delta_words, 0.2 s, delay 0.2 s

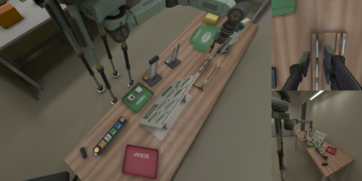R 448 627 593, 0 100 0, 74 0 -67, 25. Base. Camera 745, -5 88 47, 100 5 0

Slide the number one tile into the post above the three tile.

R down 10 close 8 B500500500
